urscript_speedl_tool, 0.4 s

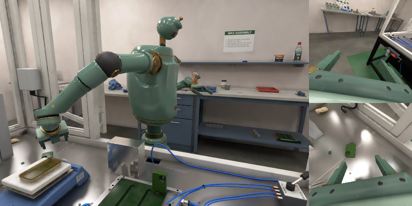R -445 353 758, -29 75 59, 80 -16 58, 80. L 396 237 1371, 57 34 -75, -80 3 -60, 110. Base. Camera 459, 0 22 98, 100 0 0

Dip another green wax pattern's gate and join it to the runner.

speedl(in_tool([0.050, -0.074, 0.126, -0.01, -0.02, 0.52]), a=5) # right
rq_move(69) # right
speedl(in_tool([0.000, 0.000, 0.000, 0.00, 0.00, 0.00]), a=5) # left
rq_move(0) # left
set_base([0.000, 0.000, 0.000])
